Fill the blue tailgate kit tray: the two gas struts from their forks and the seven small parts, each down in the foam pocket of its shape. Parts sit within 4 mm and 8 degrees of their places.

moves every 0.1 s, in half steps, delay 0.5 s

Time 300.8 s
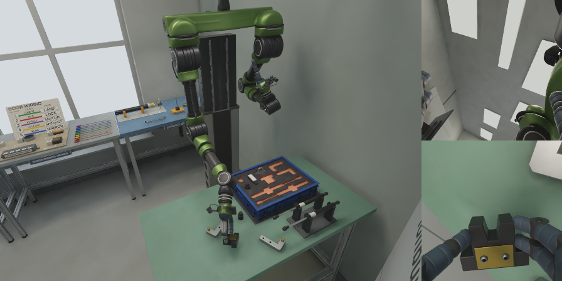C531 R504714410505588453515546588042t500471644i512530646m488530646e467646526 L555574535477415452461463584126t500575645i512426647m488426647e551620629

R533464557487458501500
R534464556488458500500
R536464555490456499500
R537464557491456500500
R537464557492456502500
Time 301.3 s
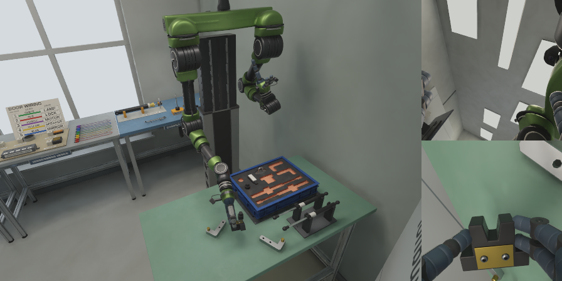C531 R511708422519581445489558581042t500471644i512530646m488530646e459646540 L555574535477415452461463584126t500575645i512426647m488426647e551620629

R540468558493456504500
R543472559496456505500
R545478559497456506500
R550484559498456508500
R552488558499458510500
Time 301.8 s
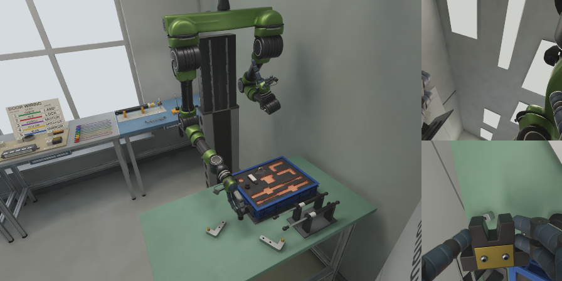C531 R520700435537577448463564568042t500471644i512530646m488530646e454644550 L555574535477415452461463584126t500575645i512426647m488426647e551620629

R553492560501458513500t500523493i500479494m500479494
R553496560502458515500
R555498561503458517500
R557500560503460517500
R557500560504460519500
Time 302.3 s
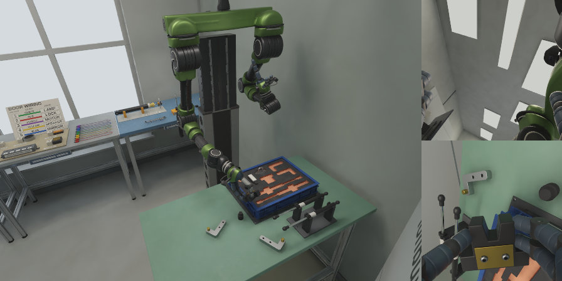C531 R531695449549578460439563548042t500471644i512530646m488530646e452643553 L555574535477415452461463584126t500575645i512426647m488426647e551620629

R557500560504460519500
R557502560505460520500
R557504560503462521500
R555508561502464524500
R552508563502464524500
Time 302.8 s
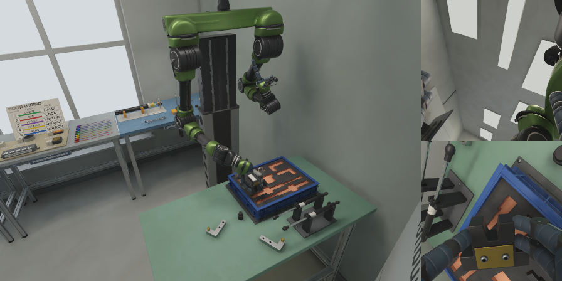C531 R543695463548584476419553525042t500471644i512530646m488530646e451644548 L555574535477415452461463584126t500575645i512426647m488426647e551620629

R549510562502464524500
R545514559503464526500
R539518556501466527500
R533520550501466530500
R526522541500468528500
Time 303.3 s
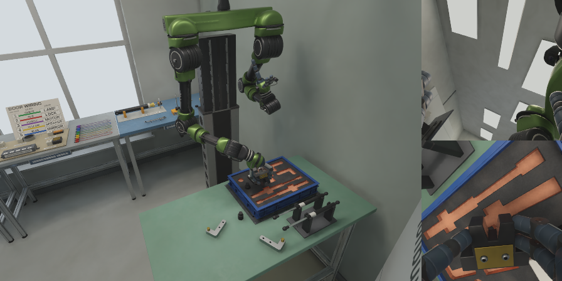C531 R556697477537593491407537500042t500471644i512530646m488530646e455645538 L555574535477415452461463584126t500575645i512426647m488426647e551620629

R520522530499472526500
R512520521499478523500
R508514514499482519500
R504508507500488512500
R499504503499492507500
